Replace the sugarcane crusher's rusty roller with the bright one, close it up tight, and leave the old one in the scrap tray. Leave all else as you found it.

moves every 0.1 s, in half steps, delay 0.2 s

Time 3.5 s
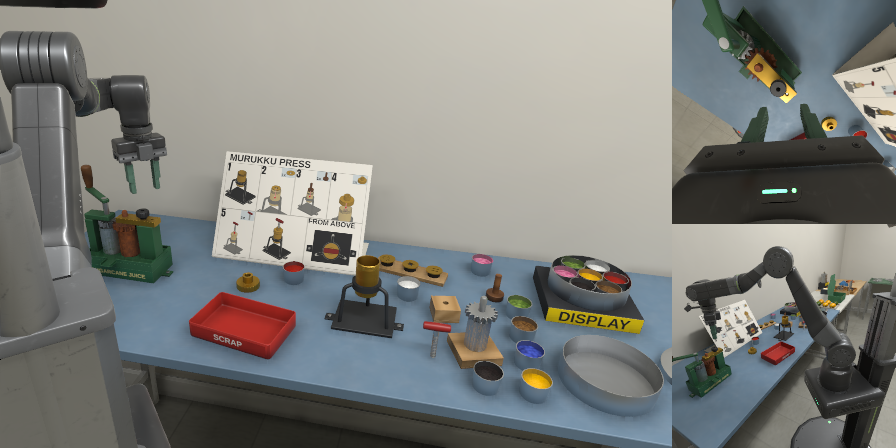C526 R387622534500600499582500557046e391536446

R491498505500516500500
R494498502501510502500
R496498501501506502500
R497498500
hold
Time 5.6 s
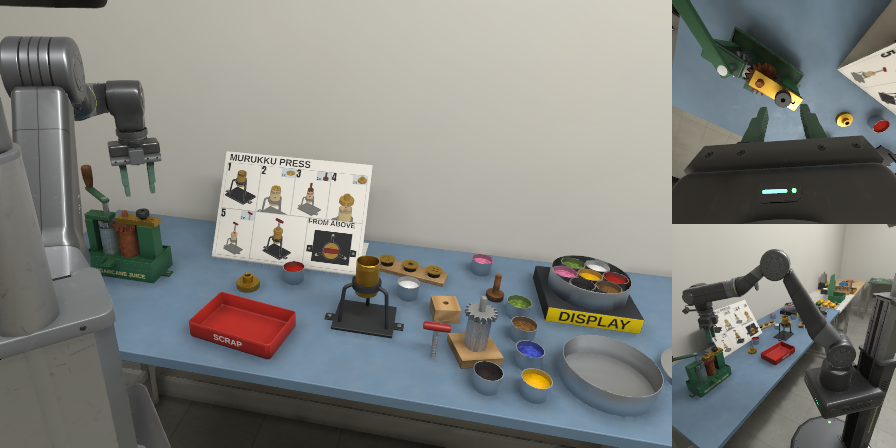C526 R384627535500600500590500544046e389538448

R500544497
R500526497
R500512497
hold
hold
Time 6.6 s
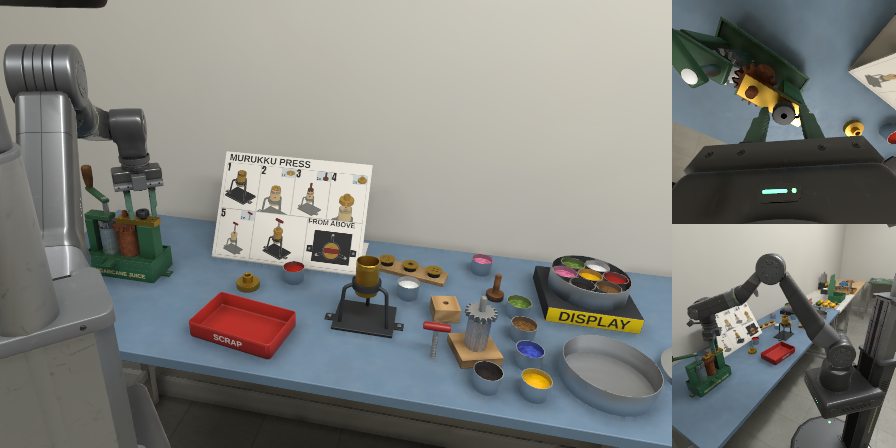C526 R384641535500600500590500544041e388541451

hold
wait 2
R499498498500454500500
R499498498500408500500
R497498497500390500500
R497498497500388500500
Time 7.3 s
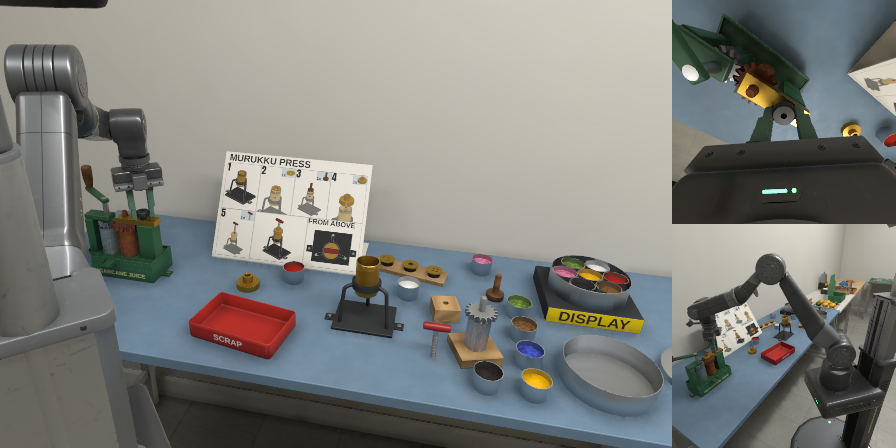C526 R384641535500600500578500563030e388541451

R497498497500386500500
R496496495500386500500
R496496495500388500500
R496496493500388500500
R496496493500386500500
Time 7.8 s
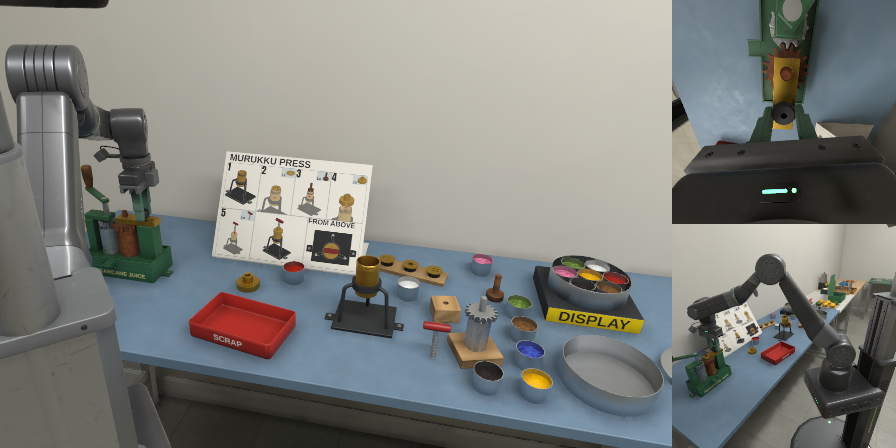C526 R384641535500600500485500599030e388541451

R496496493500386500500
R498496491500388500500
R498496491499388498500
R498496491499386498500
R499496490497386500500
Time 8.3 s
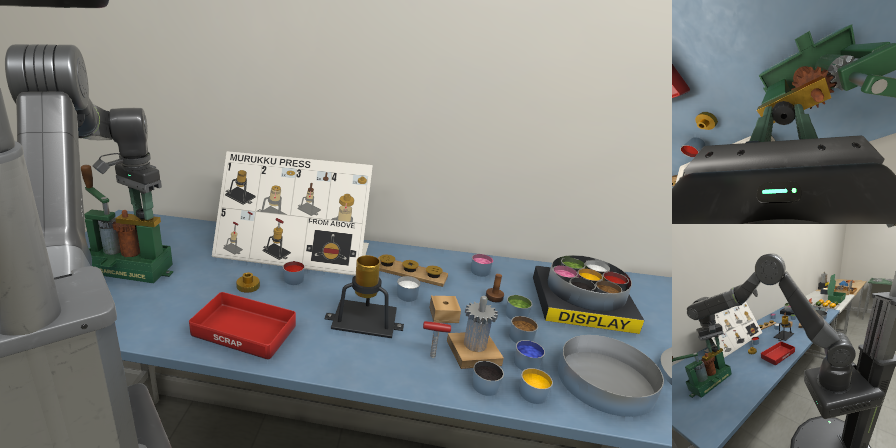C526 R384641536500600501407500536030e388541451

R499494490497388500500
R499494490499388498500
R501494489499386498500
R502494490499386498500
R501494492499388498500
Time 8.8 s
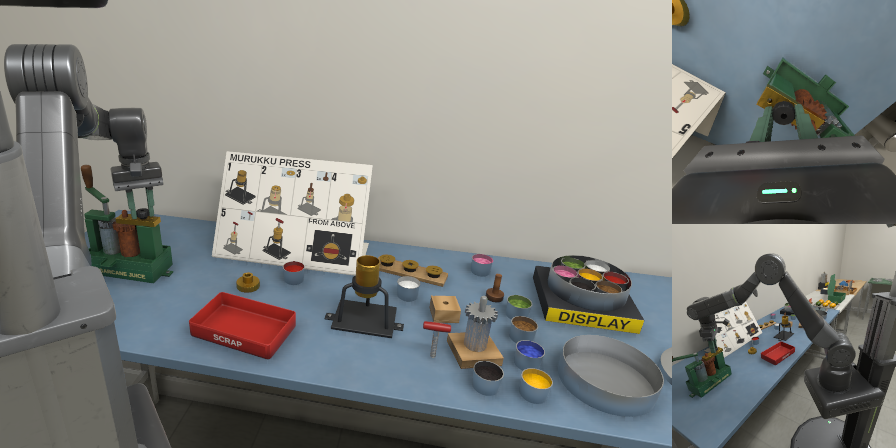C526 R384641535500600501422500437030e388541451

R502494493499388498500
R502494493499388498500
R502494493500388497500
R502494493500386497500
R502492493500386497500
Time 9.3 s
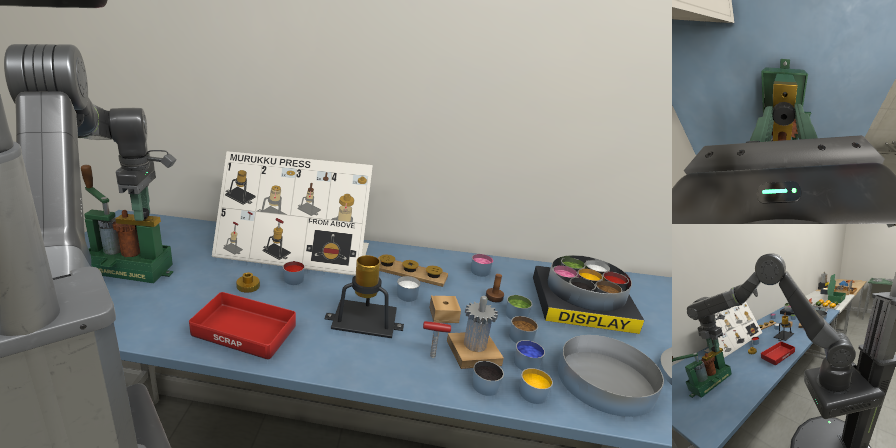C526 R384640535499600500515500401030e388541451

R503492495500388500500
R502492496500388500500
R502492496500386500500
R502492496500394500500
R502492496500434500500
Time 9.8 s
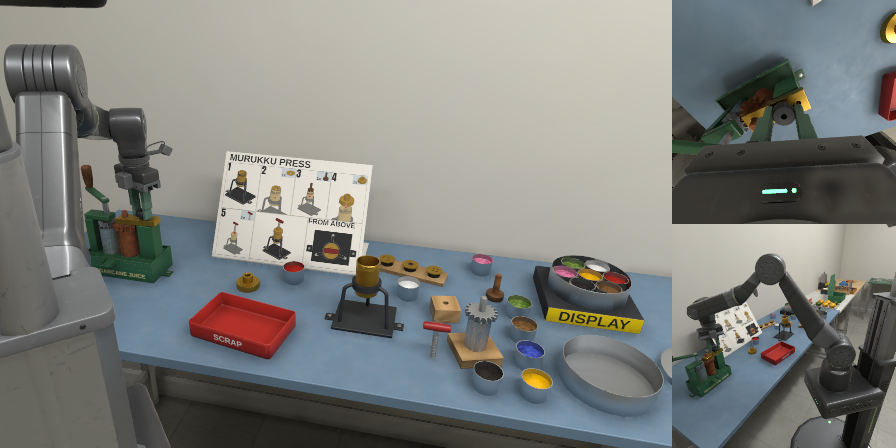C526 R384640535500600500593500464030e388541451

R502492496500476500500
hold
hold
R499492496502500499510
R499492496502510499509
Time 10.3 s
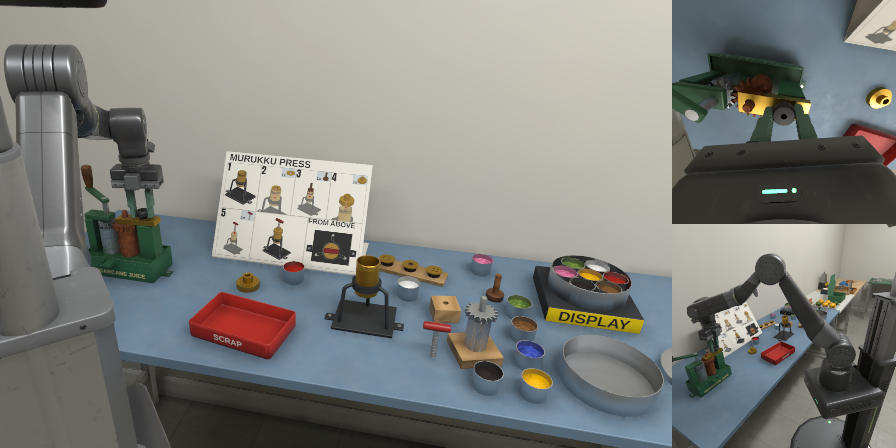C526 R384640535500600500600500503030e388541451

R500492497500548500500
R502492496500588500500
R500498497500608500500
R500500497500612500500
R499500498500612500500
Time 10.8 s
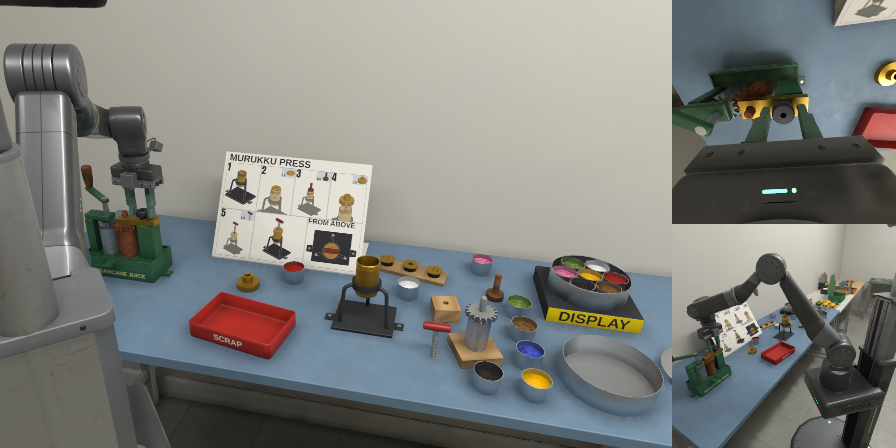C526 R384639535500600500592500460039e388541451

R500498497500610500500
R500500497500610500500
R500500497500612500500
R500498497500612500500
R499498498500612500500
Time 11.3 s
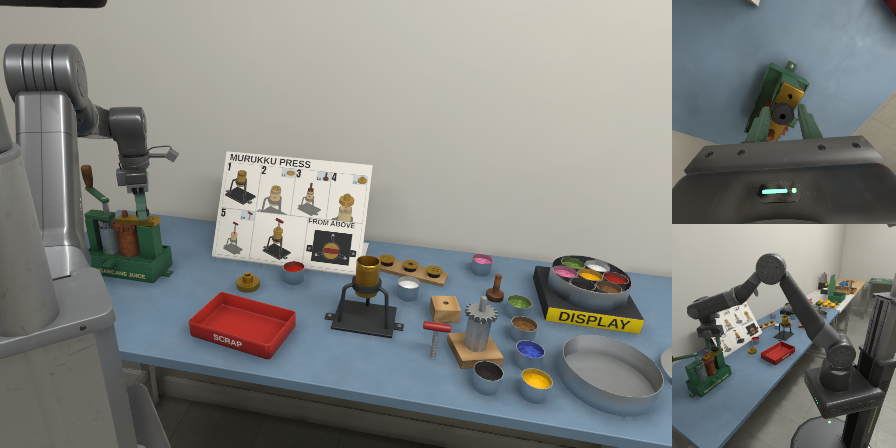C526 R384640535500600500511500401039e388541451

R497498497500612500500
R499498496500610500500
R500498497500610500500
R502498499500612500500
R500500497500612500500
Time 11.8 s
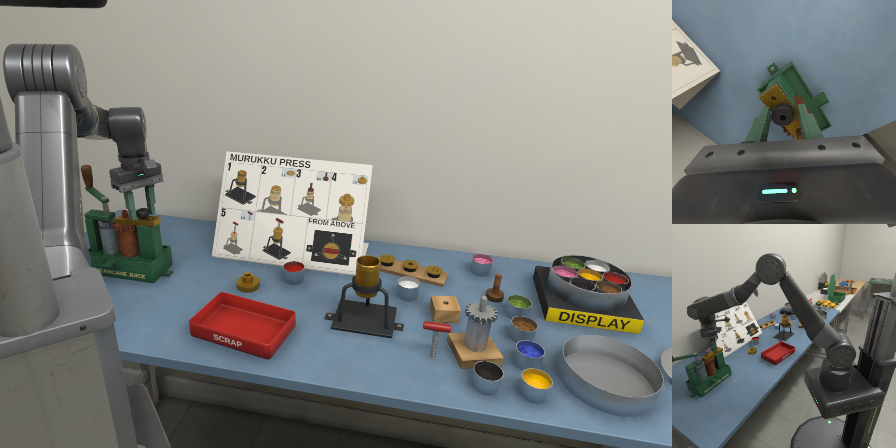C526 R384640534500600500420500441039e388541451

R500500497500610500500
R499498498500610500500
R499498498500612500500
R499498496500612500500
R500498497500610500500
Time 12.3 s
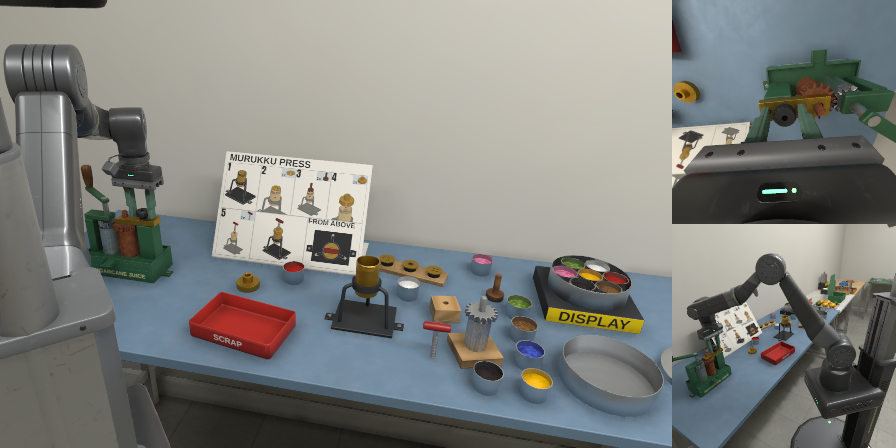C526 R384640535500600500408500540039e388541451

R500498497502610499500
R500500497502612499500
R500498497501612502500
R499498498501612502500
R499498498500610500500
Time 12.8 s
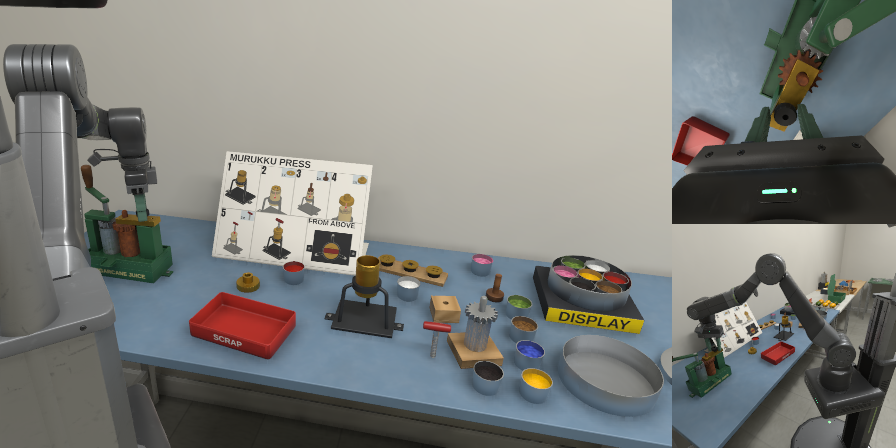C526 R384640535501600500489500599039e388541451

R499500498500610500500
R500500497500612500500
R500498497500604500479
R500498497500564500500
R500498497502514499500
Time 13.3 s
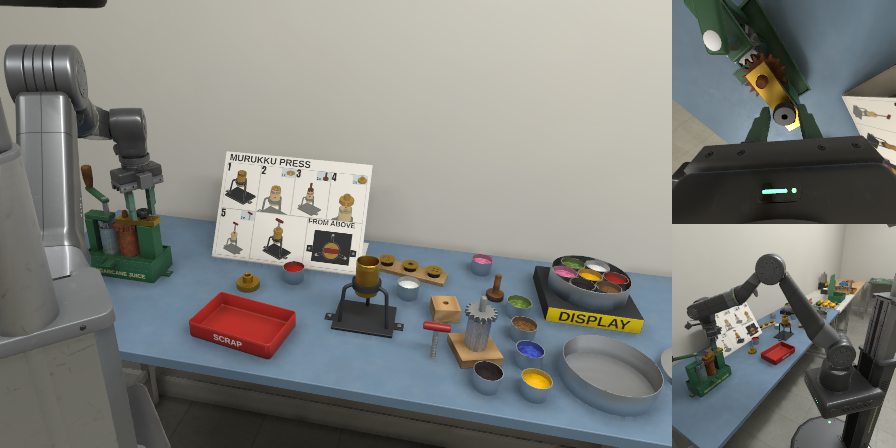C526 R384641535500600500580500560039e388541451

R500498497502456499500
R497496497500410500500
R497496497500392500500
R497496497500388500500
R497496497500388500500
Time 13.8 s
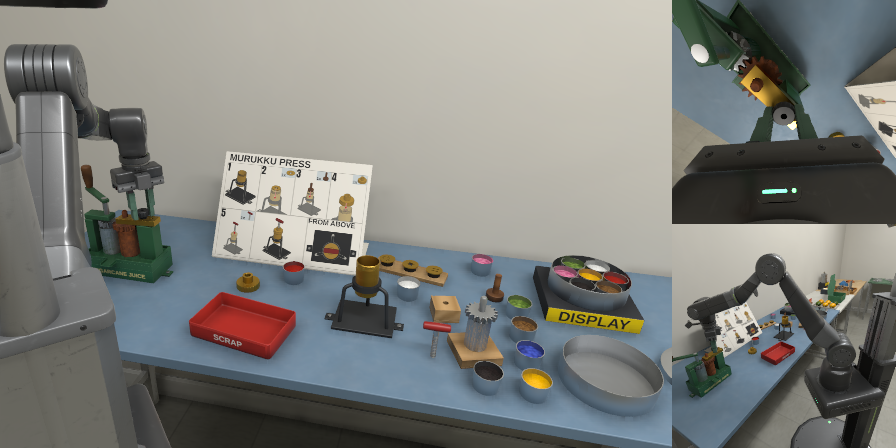C526 R384641535500600500562500579030e388541451

R498496494500388500500
R498496494500388500500
R498496494500388500500
R496496493500388500500
R496494493500388500500
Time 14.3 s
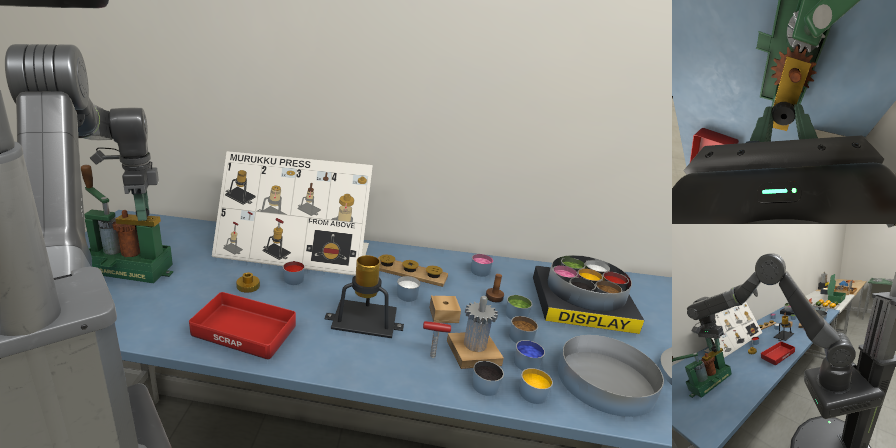C526 R384640535500600500463500593030e388541451

R498494491499388498500
R498494491499388498500
R498494491497388500500
R499494490497388500500
R499494490499388498500
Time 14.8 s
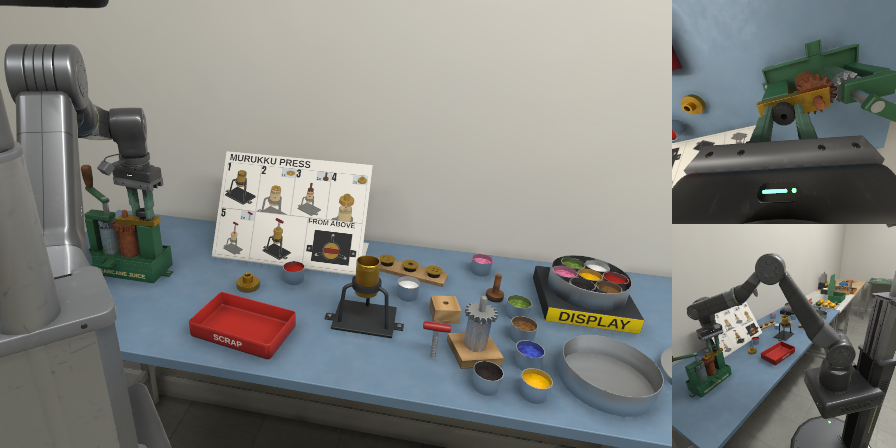C526 R384640535500600501401500515030e388541451

R501494492499388498500
R501494492499388498500
R501494492499388498500
R501494492499388498500
R502492493499388498500
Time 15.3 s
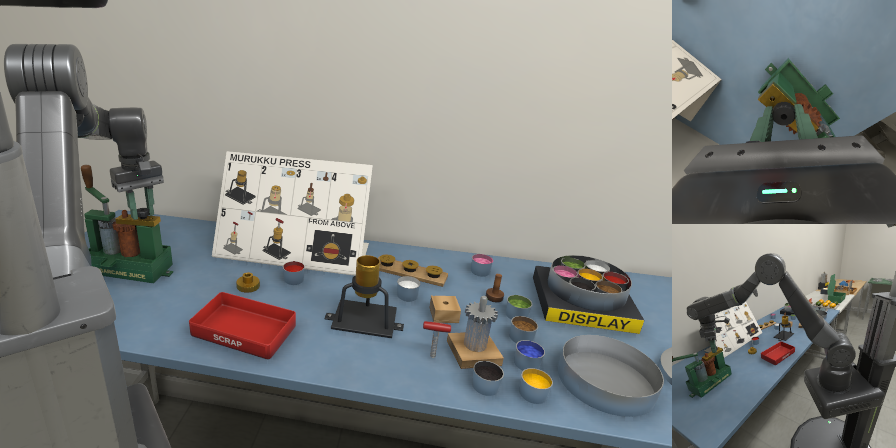C526 R384640535500600501430500429030e388541451

R502492493500388497500
R502492493500388497500
R502492493500388497500
R503492495500388500500
R503492495500388500500
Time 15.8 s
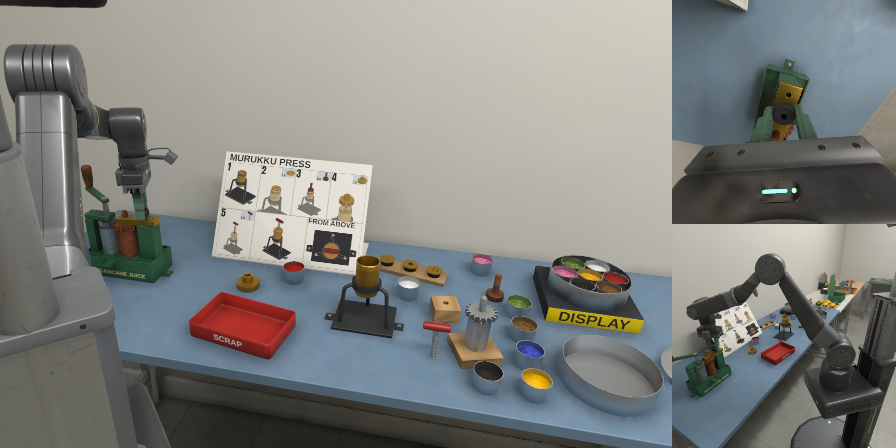C526 R384640535500600500536500407030e388541451

R502492496500388500500
R502492496500388500500
R502492496502396499500
R502492496502434499500
R500492497500476500500
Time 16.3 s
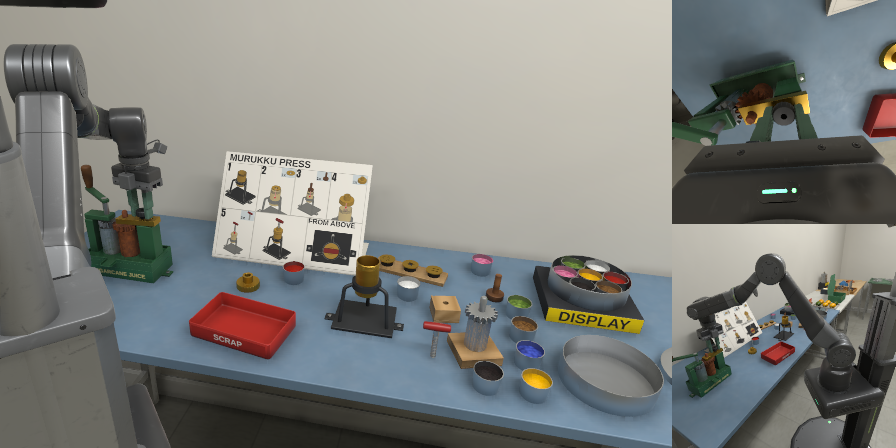C526 R384640535500600500599500484030e388541451

hold
hold
R500492497500500500510
R500492497500510500509
R500492497500548500500
R500492497500588500500
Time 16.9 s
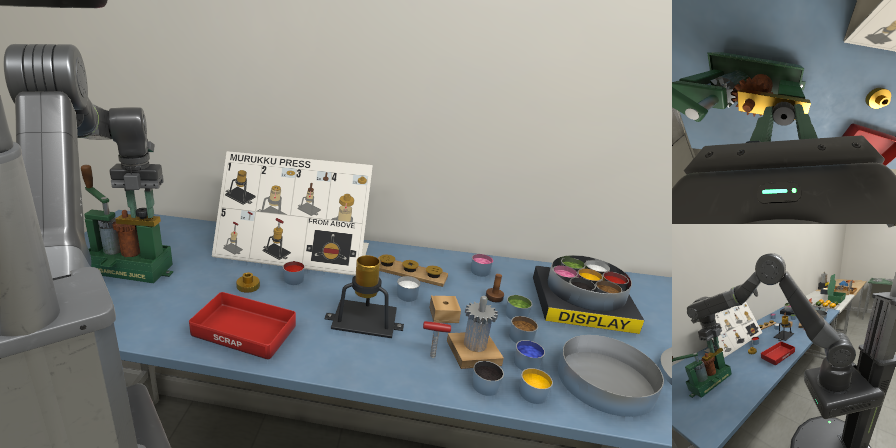C526 R384640535500600500600500501030e388541451

R500492497500608500500
R499498496500612500500
R500502497500612500500
R500500497500610500500
R500500497500610500500
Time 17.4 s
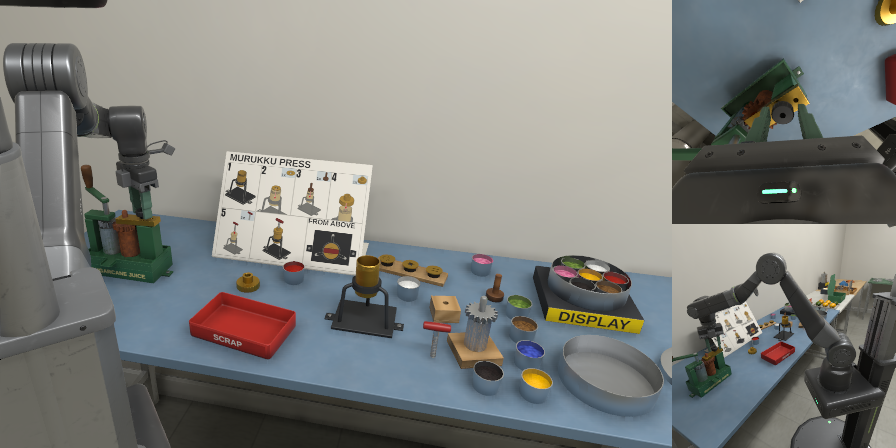C526 R384639535500600500559500419039e388541451

R497500497500612500500
R499500498500612500500
R500498497500610500500
R500498497500610500500
R500498497500612500500
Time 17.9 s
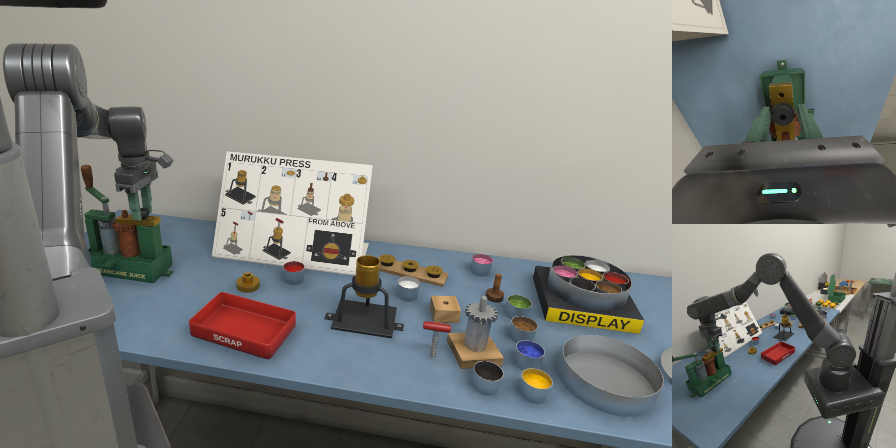C526 R384640535500600500470500405039e388541451

R500498497500612500500
R500498497500612500500
R499498498500612500500
R499498498500610500500
R500500497500610500500
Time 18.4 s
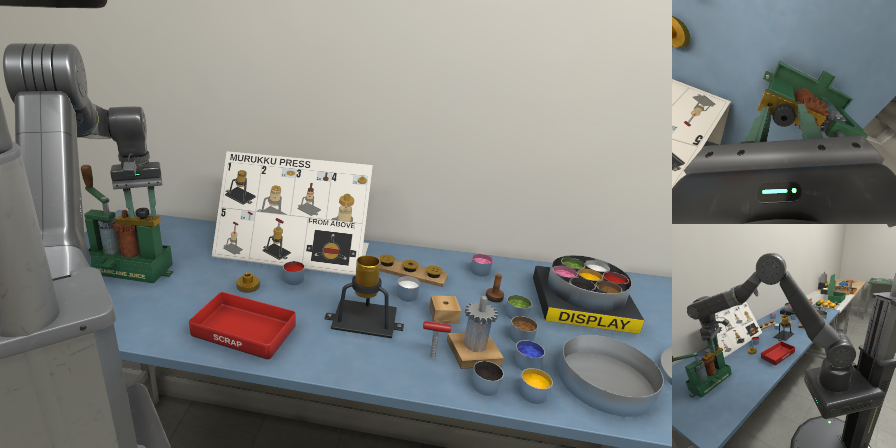C526 R384640535500600500401500489039e388541451

R500500497500612500500
R500498497500612500500
R500498497500610500500
R500498497502610499500
R499498498502612499500
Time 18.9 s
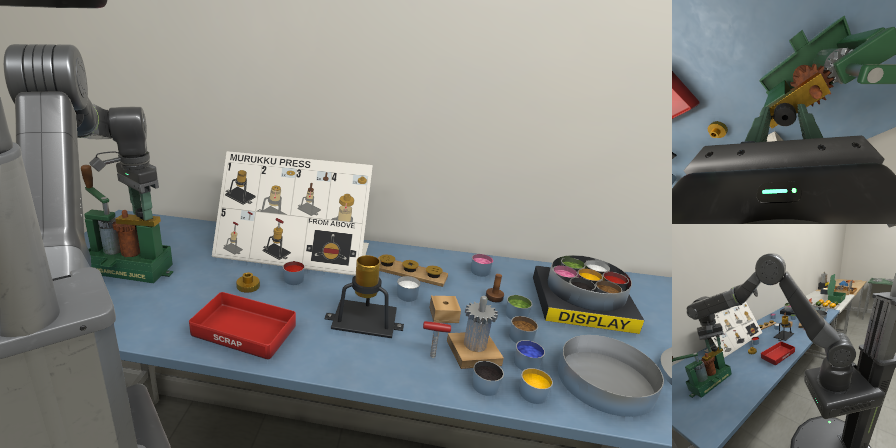C526 R384640535500600499440501580039e388541451

R497498497501612502500
R500500497501612502500
R500498497500610500500
R500498497500610500500
R500498497502612499500
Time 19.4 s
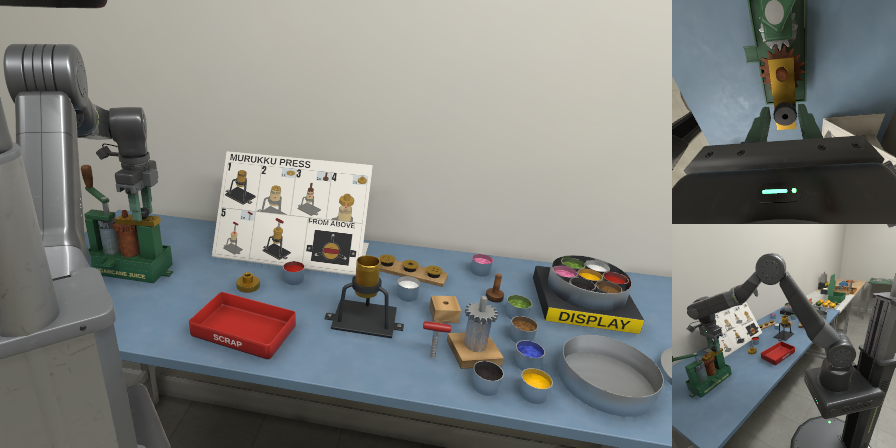C526 R384640535500600500539500592039e388541451

R500498497502604499479
R497498497500564500500
R499498498500514500500
R500498497500456500500
R499498496500410500500
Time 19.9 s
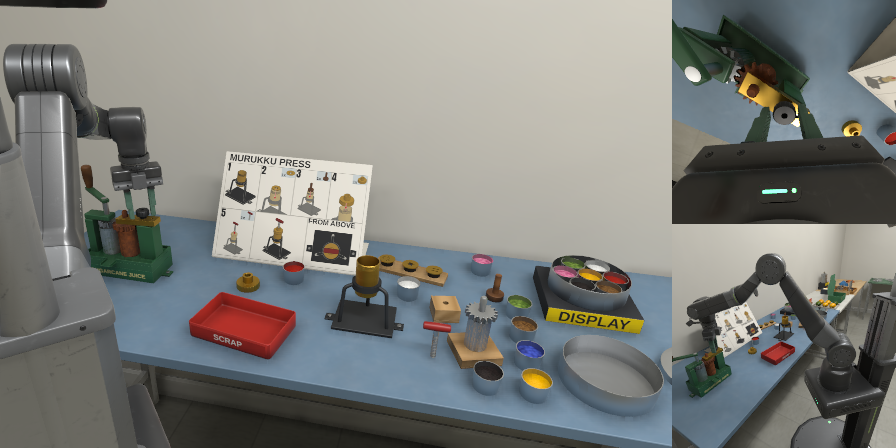C526 R384640535500600500589500547030e388541451

R499498496500392500500
R497498497500388500500
R497498497500388500500
R498498494500388500500
R498498494498386501500
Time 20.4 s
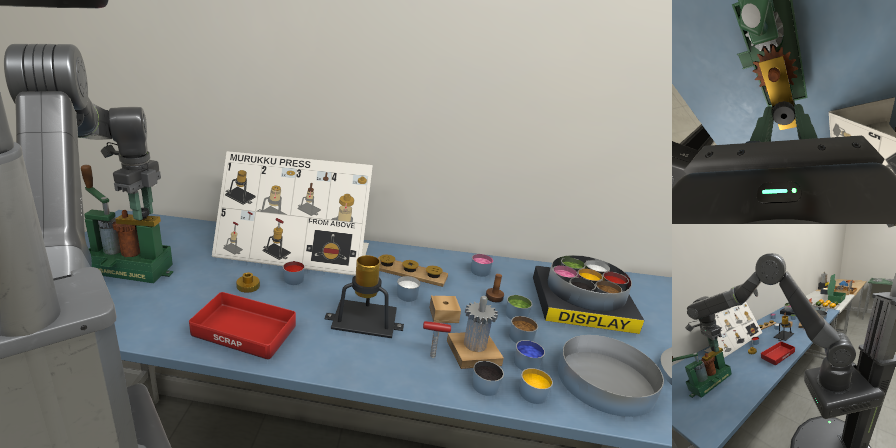C526 R384640535500600500515500599030e388541451

R498496494498386501500
R496496493500388500500
R496496493499388498500
R498496491499386498500
R498496491499386498500
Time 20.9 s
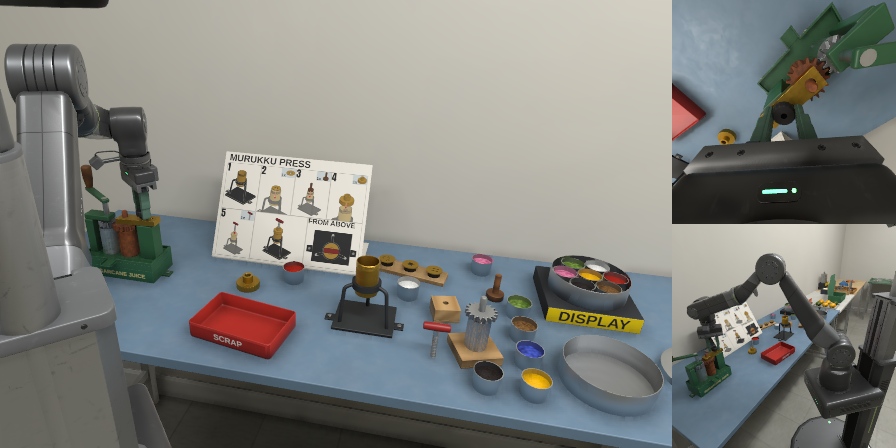C526 R384640535500600501422500562030e388541451

R498496491497388500500
R499496490499388498500
R499496490499388498500
R499496490499388498500
R501496492499386498500
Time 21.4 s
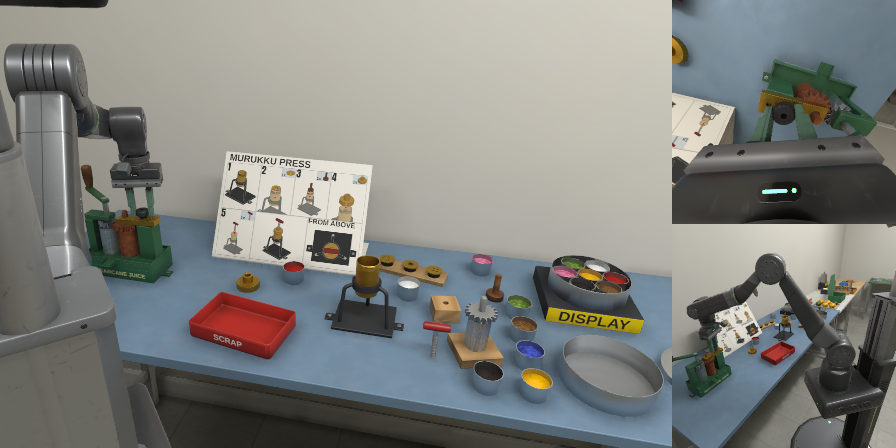C526 R384640535500600501407500464030e388541451

R502494490499386498500
R502494490499388498500
R504494492499388498500
R504494492500388497500
R502494493500388497500
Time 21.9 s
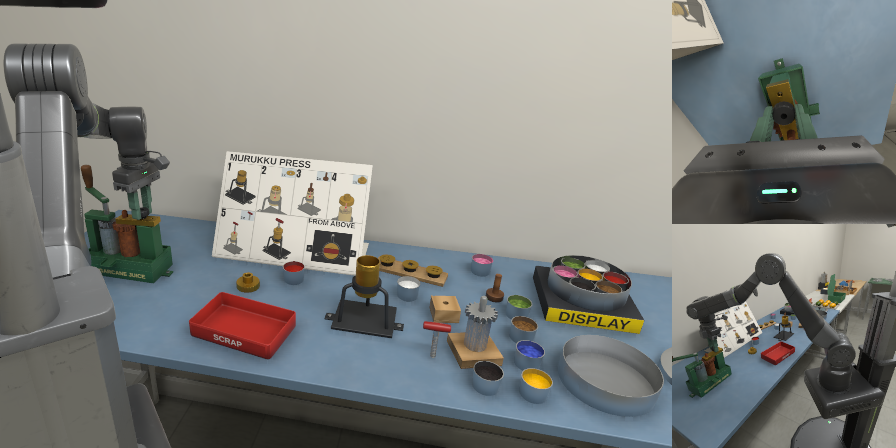C526 R383640535499600500485500401030e388541451

R503494495500388497500
R503494495500386497500
R503494495502386499500
R502494496500388500500
R502492496502388499500
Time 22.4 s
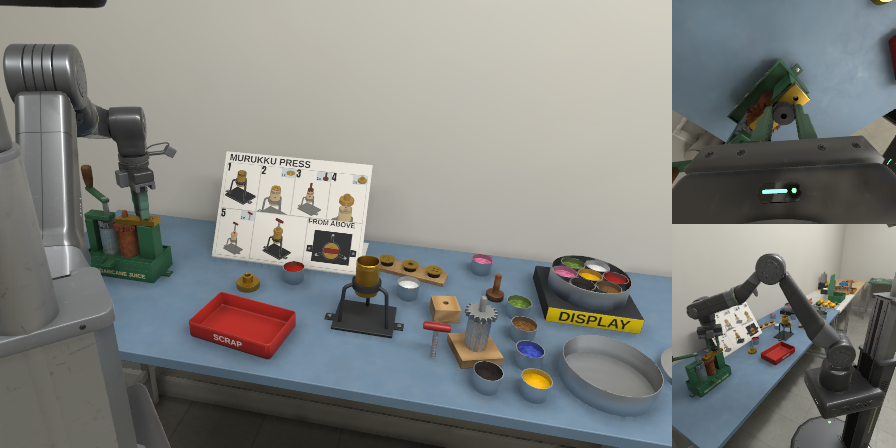C526 R384640535500600500578500438030e388541451

R502492496502396499500
R502492496500434500500
hold
hold
hold
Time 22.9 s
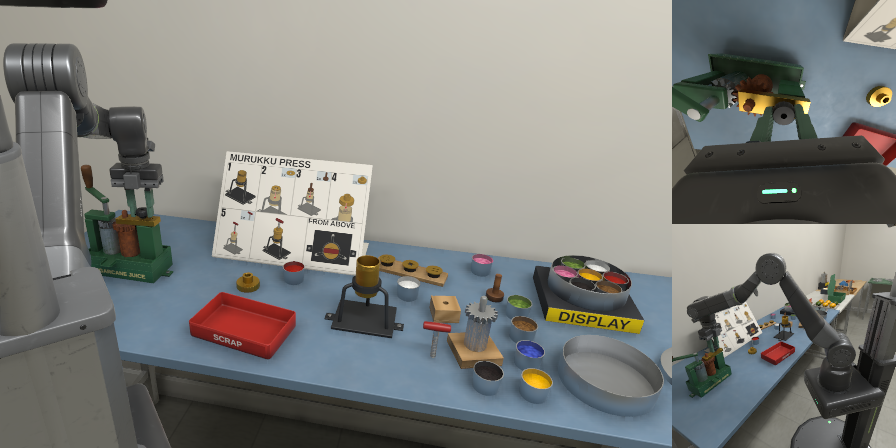C526 R384640535500600500600500504030e388541451

R500492497500500500510
R500492497500508500509
R500494497500548500500
R500494497500590500500
R500494497500608500500
R500498497500610500500
R499500498500612500500
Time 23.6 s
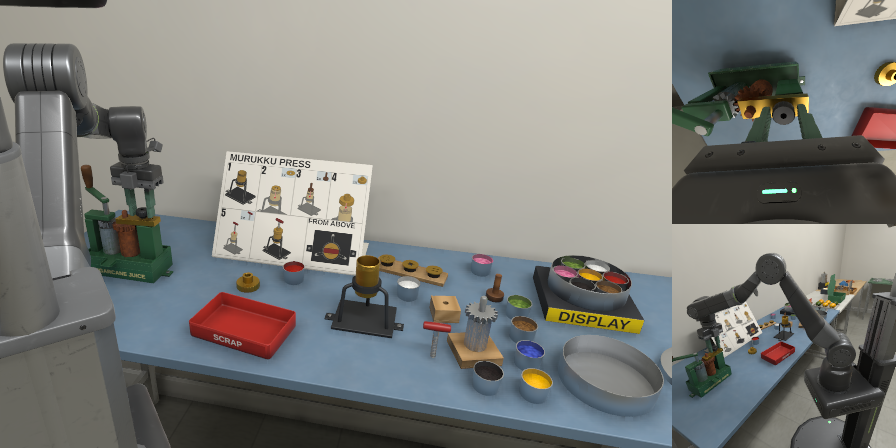C526 R384639535500600500592500460039e388540451

R499500498500612500500
R500500497500610500500
R500500497500610500500
R500498497500612500500
R499498496500612500500
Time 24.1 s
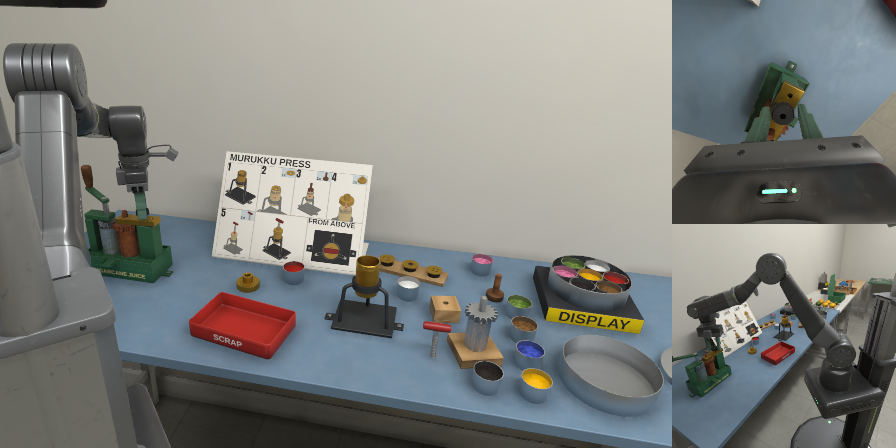C526 R384639535500600500512500401039e388541451

R499498496500612500500
R499498498500610500500
R499498498500610500500
R500500497500612500500
R500500497500612500500
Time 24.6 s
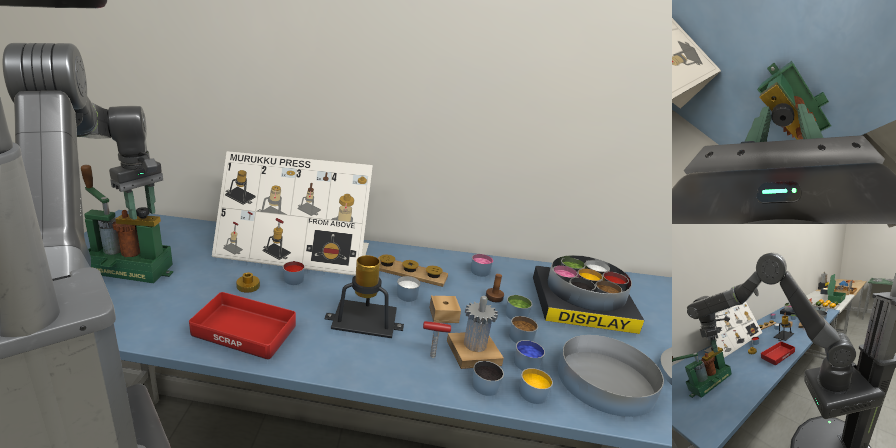C526 R384639535500600500420500440039e388541451

R500498497500612500500
R500498497500612500500
R500498497500610500500
R500498497500610500500
R499498498500612500500
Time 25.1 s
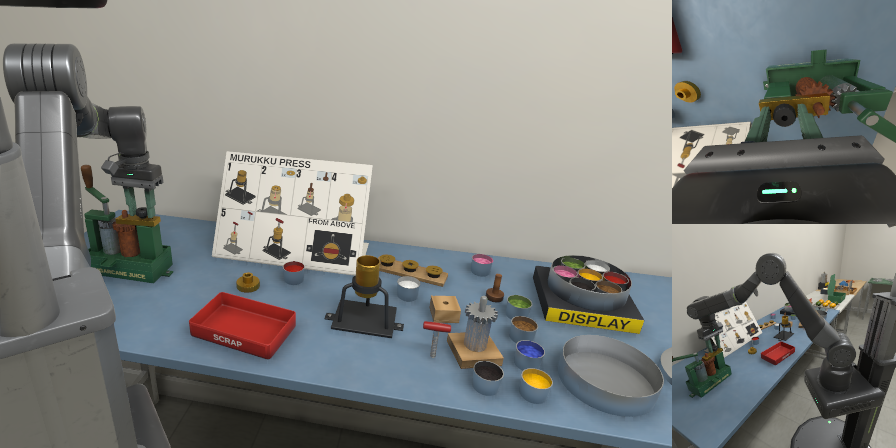C526 R384640535500600500408500540039e388541451

R499498498502612499500
R500500497502610499500
R500500497501610502500
R500498497501612502500
R500498497500612500500
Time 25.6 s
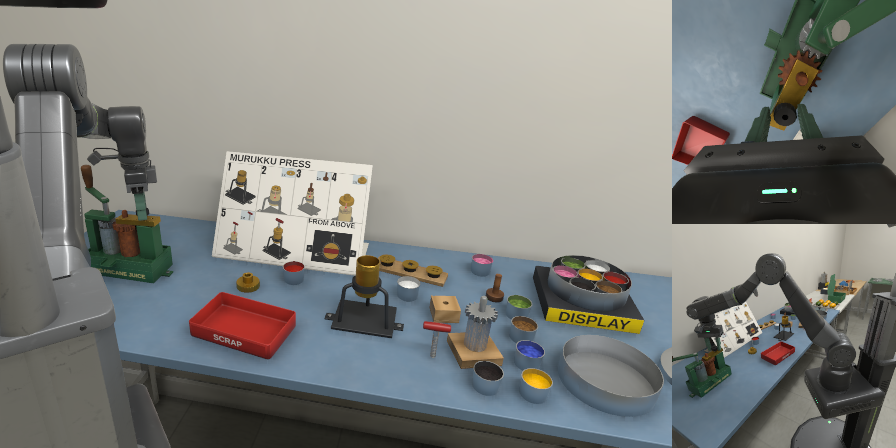C526 R384640535501600500488500599039e388541451

R499498498500610500500
R499498498500610500500
R500498497502604499479
R500498497502564499500
R499498496500514500500
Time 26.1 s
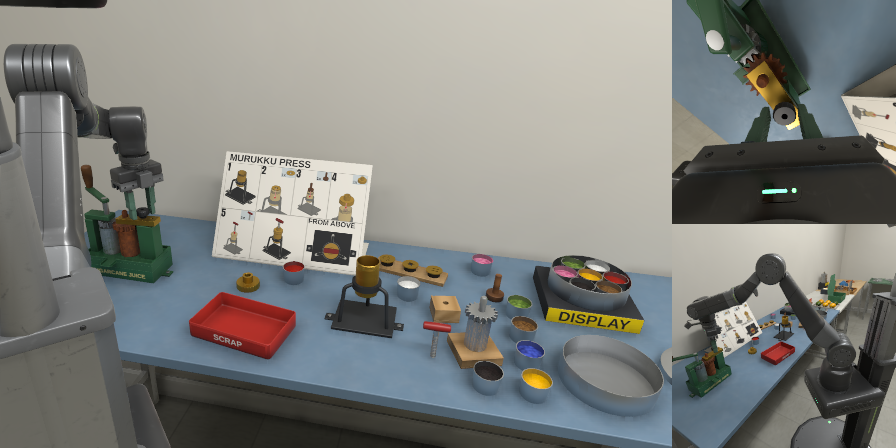C526 R384640535500600500579500561039e388541451

R500498497500456500500
R499498498500412500500
R497498497500392500500
R497498497500388500500
R497498497500388500500
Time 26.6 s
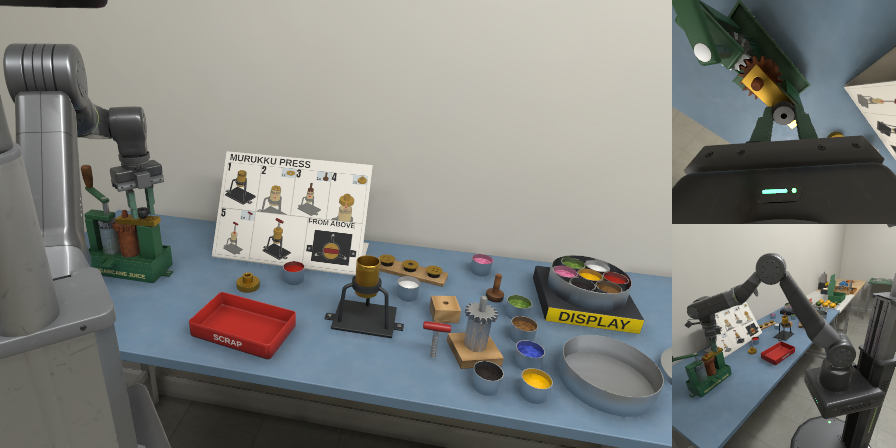C526 R384640535500600500562500579030e388541451

R496498495500388500500
R498498494500388500500
R498496494500388500500
R496496493499388498500
R496496493499388498500
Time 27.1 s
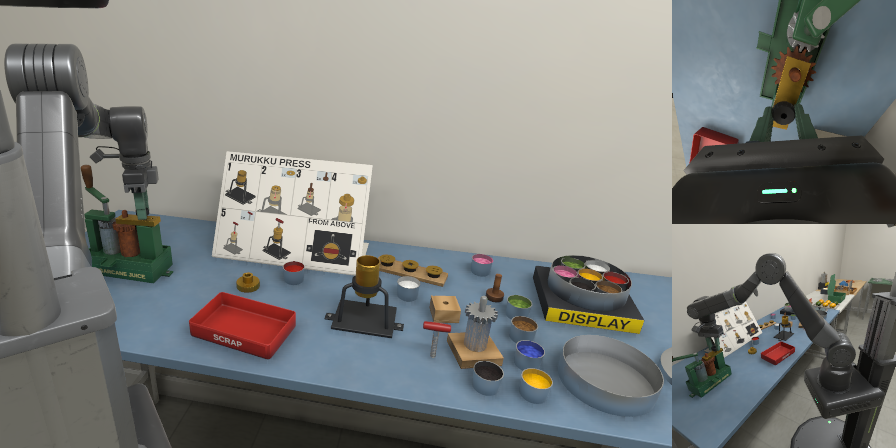C526 R384640535500600500463500593030e388541451

R498496491500388500500
R498496491497388500500
R498496491497388500500
R499496490497388500500
R499496490499388498500
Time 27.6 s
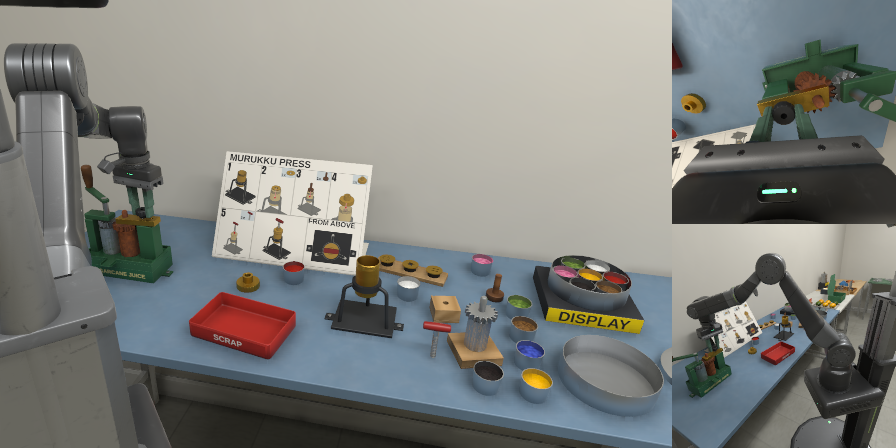C526 R384640536500600501401500514030e388541451

R499496490499388498500
R502496490499388498500
R502494490499388498500
R502494490499388498500
R504494492499388498500
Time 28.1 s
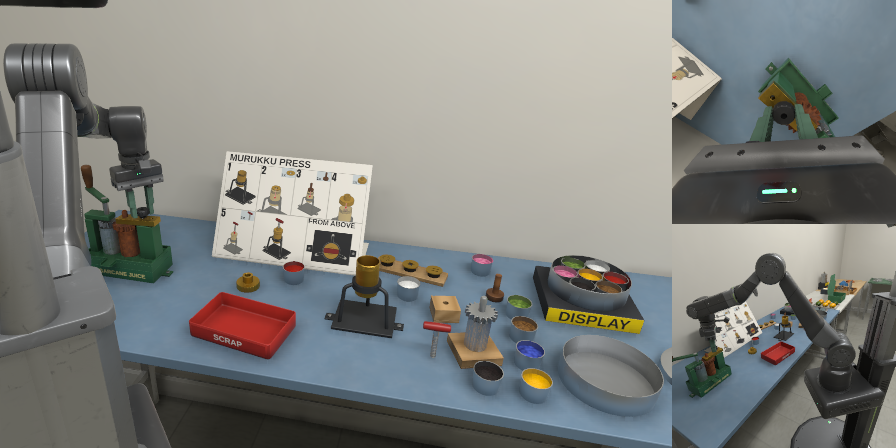C526 R383640535499600501438500421030e388541451

R504494492500388497500
R504494492500390497500
R503494495499390498500
R503494495499388498500
R503494495502388499500
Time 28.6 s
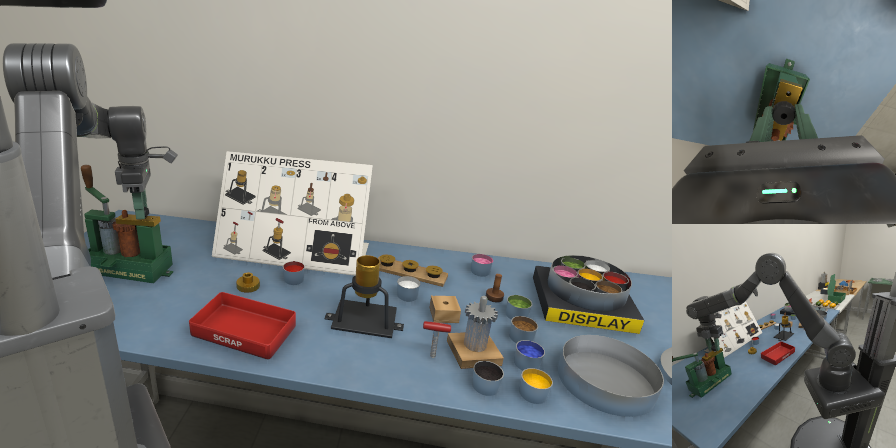C526 R383639535500600500537500407030e388541451

R502494496502388499500
R502492496500388500500
R502492496500396500500
R502492496502434499500
hold
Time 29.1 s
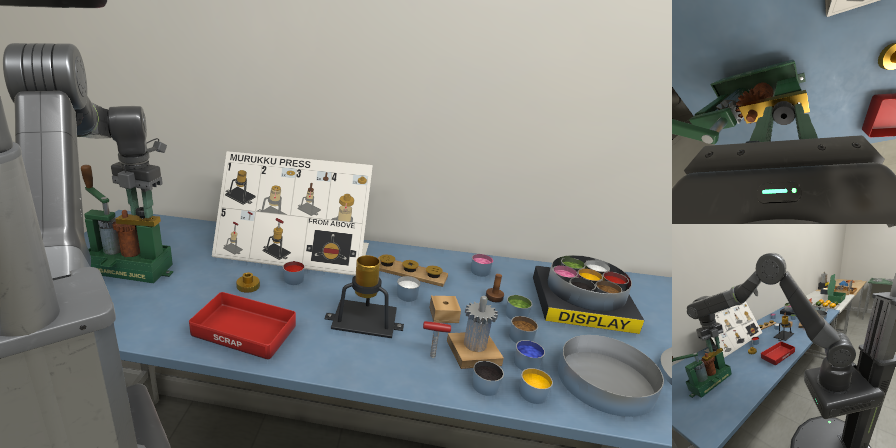C526 R384639535500600500599500485030e388540451

R500492497500496500500
hold
hold
R500492497500502500510
R500494497500510500509
R500494497502546499500
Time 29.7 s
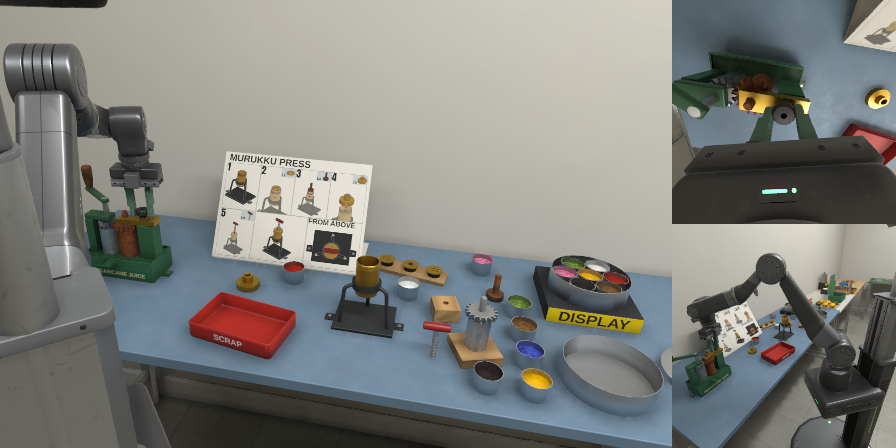C526 R384639535500600500600500504030e388540451

R500494497500584500500
R500496497500604500500
R499500498500608500500
R497500497500608500500
R500500497500606500500
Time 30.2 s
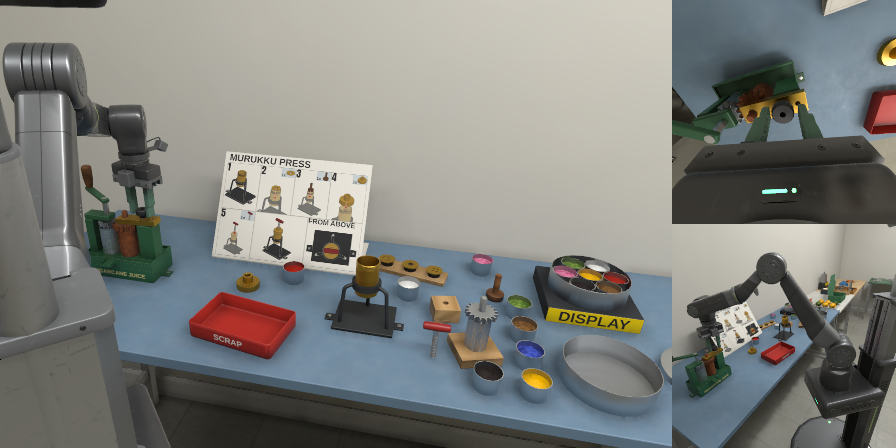C526 R384639535500600500583500444039e388540451

R500500497500606500500
R500500497500608500500
R500498497500608500500
R500498497500606500500
R500498497500606500500
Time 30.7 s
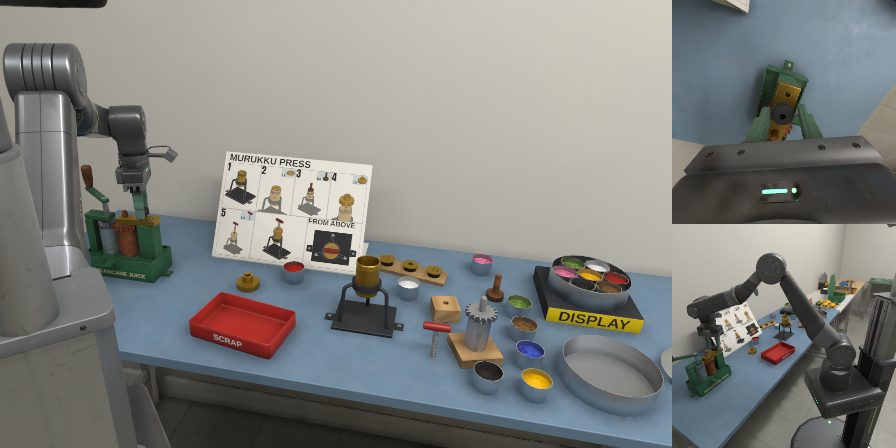C526 R384639535500600500497500400039e388540451

R499500498500608500500
R499500498500608500500
R500498497500606500500
R500498497500606500500
R500498497500608500500
